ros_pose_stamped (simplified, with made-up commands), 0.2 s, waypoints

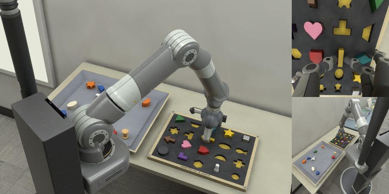R 641 -69 850, 3 1 -100, 89 45 3, 18, tips 0 -21 176, 30 100 174, 0 20 178, -30 100 174. Base. Camera -369 -734 2042, 52 57 -64, 75 -66 2
pose: {position: {x: 0.6407, y: -0.0691, z: 0.8503}, orientation: {x: 0.525, y: 0.851, z: 0.013, w: 0.009}}
gripper: {position: 0.0182}
thumb: {thumb_x: 0.0000, thumb_y: -0.0212, thumb_z: 0.1757}
index: {index_x: 0.0303, index_y: 0.1004, index_z: 0.1736}
middle: {middle_x: 0.0000, middle_y: 0.0203, middle_z: 0.1778}
ring: {ring_x: -0.0303, ring_y: 0.1000, ring_z: 0.1736}
base: {forward: 0.0000, left: 0.0000, turn_left: 0.000}

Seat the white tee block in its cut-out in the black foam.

pose: {position: {x: 0.6382, y: -0.0599, z: 0.8716}, orientation: {x: 0.525, y: 0.851, z: 0.013, w: 0.009}}
gripper: {position: 0.0477}
thumb: {thumb_x: 0.0000, thumb_y: -0.0375, thumb_z: 0.1758}
index: {index_x: 0.0303, index_y: 0.1172, index_z: 0.1629}
middle: {middle_x: 0.0000, middle_y: 0.0356, middle_z: 0.1778}
ring: {ring_x: -0.0303, ring_y: 0.1169, ring_z: 0.1629}
